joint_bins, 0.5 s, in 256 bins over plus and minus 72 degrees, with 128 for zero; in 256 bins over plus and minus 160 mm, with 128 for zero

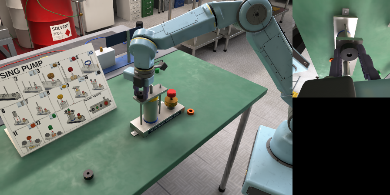R joints -2 35 30 82 -41 80 -74, 585 193 177, 0 0 -100, 100 -9 0, 29. Torso joints 516. Base. Camera 241 816 693, 38 -71 -59, -88 -48 0

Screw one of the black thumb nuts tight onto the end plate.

112 128 105 122 142 128 221 68 128 128 128 128
